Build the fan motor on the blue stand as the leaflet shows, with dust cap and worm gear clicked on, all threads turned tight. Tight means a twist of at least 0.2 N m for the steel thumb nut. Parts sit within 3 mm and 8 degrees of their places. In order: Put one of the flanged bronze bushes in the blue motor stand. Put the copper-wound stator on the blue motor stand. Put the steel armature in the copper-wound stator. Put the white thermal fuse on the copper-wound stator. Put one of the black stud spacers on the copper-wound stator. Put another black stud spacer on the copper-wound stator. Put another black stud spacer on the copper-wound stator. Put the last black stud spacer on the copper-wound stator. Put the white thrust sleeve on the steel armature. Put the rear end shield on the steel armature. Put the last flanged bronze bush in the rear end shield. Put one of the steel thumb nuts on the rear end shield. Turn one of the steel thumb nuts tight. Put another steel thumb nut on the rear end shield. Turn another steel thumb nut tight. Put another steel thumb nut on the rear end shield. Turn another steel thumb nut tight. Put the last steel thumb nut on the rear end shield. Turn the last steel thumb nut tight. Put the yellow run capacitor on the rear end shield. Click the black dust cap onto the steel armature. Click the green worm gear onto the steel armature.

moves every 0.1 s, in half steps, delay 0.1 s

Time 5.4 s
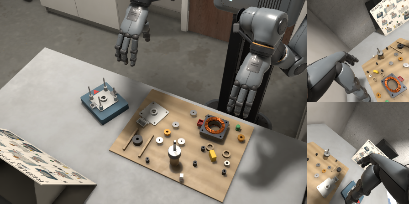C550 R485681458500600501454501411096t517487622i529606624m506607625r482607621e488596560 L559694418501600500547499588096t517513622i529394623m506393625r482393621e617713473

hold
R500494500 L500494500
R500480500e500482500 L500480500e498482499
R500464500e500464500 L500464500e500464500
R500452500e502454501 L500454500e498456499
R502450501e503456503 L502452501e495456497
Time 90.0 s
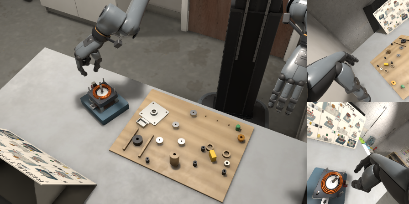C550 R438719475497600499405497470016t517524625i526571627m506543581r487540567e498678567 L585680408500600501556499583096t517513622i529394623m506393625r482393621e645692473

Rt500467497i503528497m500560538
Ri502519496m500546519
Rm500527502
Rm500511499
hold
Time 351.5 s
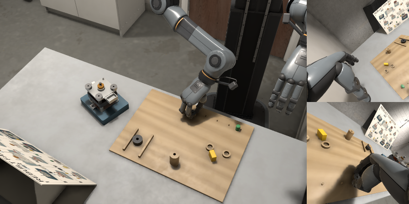C550 R532751449500600501415500448017t517530623i525563625m506563624r487541557e507693539 L585681409500600501556499583096t517513622i529394623m506393625r482393621e646693473

hold
hold
hold
R500488500
R498472501
R484456506500498500500e479488509
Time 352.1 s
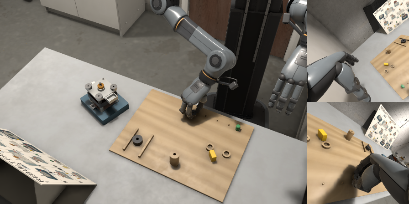C550 R532750449500600501415500448017t517529623i525563625m506563624r487542557e507693539 L585681408500600501556499583096t517513622i529394623m506393625r482393621e646693473

R468446510500496500500e466478518
R443448518500494500500e456466534
R420452526500492500500e445454550
R409460532500492500500e443444557
R404466532500490500500e445434560
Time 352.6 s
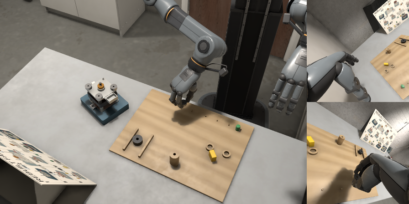C550 R523739452500600500417500445017t517529623i525563625m506563624r487542557e498686546 L586681408500600501556499583096t517513622i529394623m506393625r482393621e646693473

R402470532500490500500e451428559
R402472532500490500500e456422557
R402472532500492500500e463418554
R402472534500492500500e470416550
R402472534499490502500e479416548
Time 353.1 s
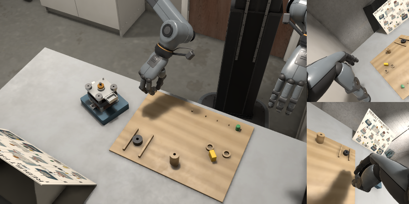C550 R494729461500600500422501437015t518530623i525560624m506563625r487542557e485666562 L585681408500600501556499583096t517513622i529394623m506393625r482393621e646693473

R402472532499490502500e485418541
R404474532499490502500
R402476532500490500500
R402480532500492500500
R407486531499492502500
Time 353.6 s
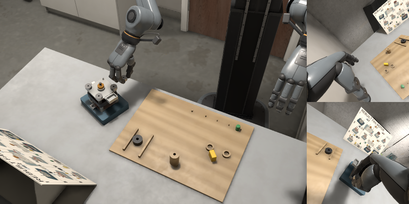C550 R467723470500600500429501430015t518530623i525560624m506563625r487542557e481645573 L585681409500600501556499583096t517513622i529394623m506393625r482393621e646692473

R422498527499494502500
R443510520e496482499
R468522510t500514496i500496499m500490497r500501500e495496495
R489526503t500512497i500497499m500491497e499512496
R500516500t499510497i500498499m500492497e501516496
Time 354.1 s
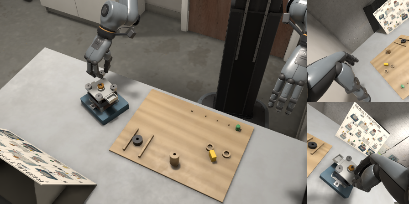C550 R449724475500600500432500427015t518530623i525560624m506563625r486542557e481639575 L585681409500600501556499583096t517513622i529394623m506393625r482393621e646693473

R502504501500498500500t499509497e501506498
hold
hold
hold
R504502501
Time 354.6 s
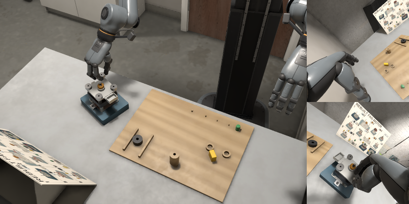C550 R449726475500600500433500426015t517530623i525560624m506563625r486543557e481640575 L585681409500600501556499583096t517513622i529394623m506393625r482393621e646693473

R505502503
R503506503
R502508501
R500510500
R500512500
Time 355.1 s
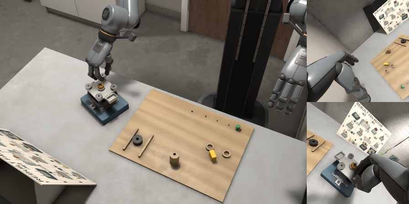C550 R450727476500600500433500426015t517530623i525560624m506563625r486543557e481641575 L585681409500600501556499583096t517513622i529394623m506393625r482393621e646693473

hold
R499504502t501511498i500499500
R499500502t501513497i500498500m500492497
hold
R500500500m500491496
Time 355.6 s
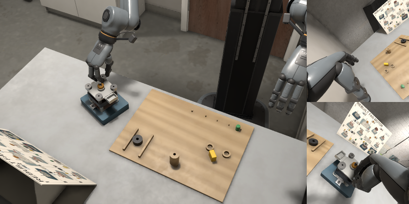C550 R450728476500600500433500426015t517530623i525560624m506563625r486543557e482642575 L586681409500600501556499583096t517513622i529394623m506393625r482393621e646693473

hold
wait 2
R499500502500534500500
R498500501500566500500
R498502499500570500500e510564480
R498502499500562500500t500513496i500497499m500490496
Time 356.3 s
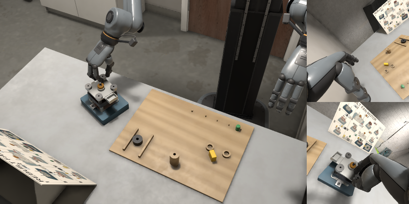C550 R449728475500600500417500444015t517530623i525561624m506563625r486543557e484650574 L585681408500600501556499583096t517513622i529394623m506393625r482393621e646693473

R498500501500558500500t500514496i500496499
R498500501502554501500t500510497i500497499m500492497
R499500502502548501500t500504499i500499500m500497499
R499500502502540501500t500499500i500501500m500501500
R499500502500524500500t500499500i500502500m500501500
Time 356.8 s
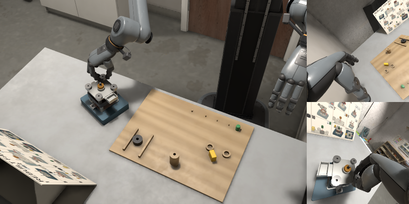C550 R449728475500600500400500494016t517530623i525560624m506564625r486543557e485663566 L585681408501600501556499583096t517513622i529394623m506393625r482393621e646693473

R501500502500506500500t500498500i500502500m500502500
R499496502499486502500t500498500i500503500m500502500e495480511
R498490499499472504500t500495500i501507500m500505500r500499502
R496484499498468506500t500490500i501513500m500510500r500499505
R494484498496468507500t500485500i502516500m500514500r500498506
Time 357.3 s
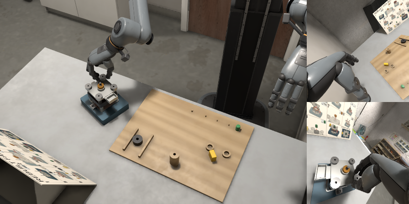C550 R448727475498600500400498494024t517526624i525565624m506568625r486543557e485662566 L585681409500600501556499583096t517513622i529394623m506393625r482393621e646692473

R495486497496466507500t500483500i502517500m500516500r500498506
R495488497498466506500t500482500i502517500m500517500r500499505
R494492498498466506500t500489500e498466524
R492496498497468505500r500500502e498468522
R494496498497468505500
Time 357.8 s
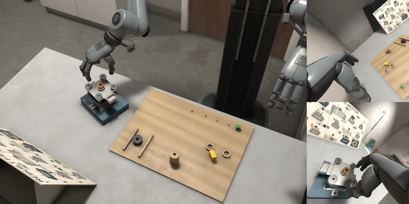C550 R447724475493600496407492464071t517503624i528591625m506591625r487540566e484654573 L585681409501600501556499583096t517513622i529394623m506393625r482393621e646692473

R494496498496468507500t500499500
R494496498496466507500
R492496498497466505500
R492502498498468506500
R494508498498470506500
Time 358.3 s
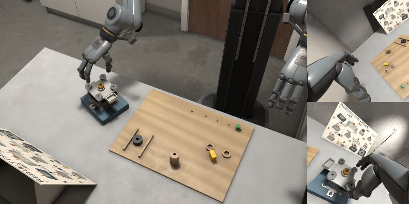C550 R445723474490599490423486437075t517501624i528592625m506593625r487540566e485648577 L585681409500600501556499583096t517513622i529394623m506393625r482393621e646693473

R496512499497480503500
R498514501
R500510500
hold
hold
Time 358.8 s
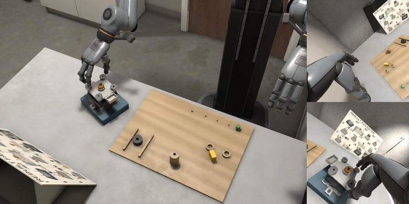C550 R444726474488599487434483427075t517501624i528592625m506593625r487540567e486648578 L585681409500600501556499583096t517513622i529394623m506393625r482393621e646693473

R505502483e490500485
R507506467
R501504465
R497500472t500503500
R490498477t501506501
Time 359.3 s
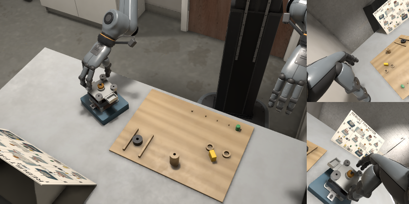C550 R445727469489599487434483427080t516496623i528592625m506593625r487540567e483649574 L585681409500600501556499583096t517513622i529394623m506393625r482393621e646693473

R480498482t500508501
R473500491t499509501
R473500501t497509501
R474500512t495507500
R477500523t494504500
